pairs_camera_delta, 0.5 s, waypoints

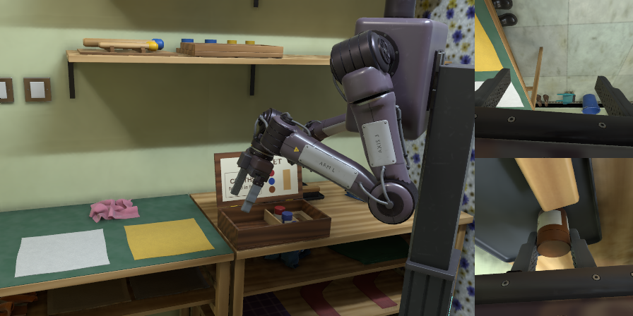R 163 127 1860, -46 86 21, 8 27 -96, 37. L 9 103 1149, -41 90 16, 22 27 -94, 110. Base. Camera 662, 4 -96 -27

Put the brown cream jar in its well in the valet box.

R: position x=+43 y=-76 z=-26 rotation rx=-0.4 ry=+0.2 rz=+0.2 grip=-4 | L: position x=+0 y=+0 z=+0 rotation rx=+0.1 ry=+0.2 rz=+0.1 | base forward=+0 left=+0 turn_left=+0.0
